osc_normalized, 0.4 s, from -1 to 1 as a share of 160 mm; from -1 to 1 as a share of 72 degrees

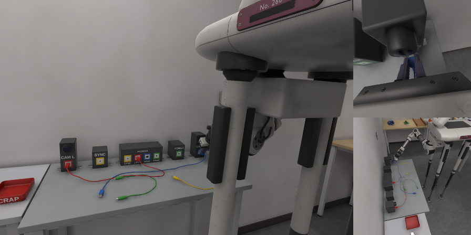R 753 -167 54, 62 -1 -79, -1 -100 0, 15. Base. Camera -228 430 468, 91 -38 -18, -38 -92 6

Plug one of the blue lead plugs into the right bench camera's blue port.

[0.066, -0.005, 0.000, 0.000, 0.000, 0.000, 1.00, -0.002, 0.000, 0.000]
